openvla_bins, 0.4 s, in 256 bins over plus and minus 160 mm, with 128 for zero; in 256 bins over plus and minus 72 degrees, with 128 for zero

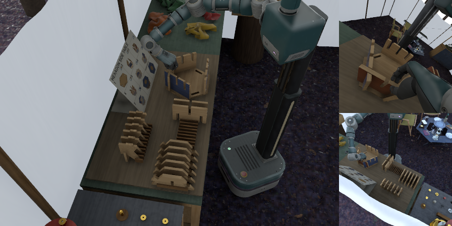R 4 -266 1807, 7 55 83, 98 11 -16, 12, tips 14 34 124, 24 60 125, 7 61 125, -10 43 56, -22 42 51. Base. Camera 2191, -4 -63 -78

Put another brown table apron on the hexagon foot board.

127 90 81 128 128 128 63 129 124 128 128 133 128 128 133 128 128 126 135 128 126 133 128 128 128
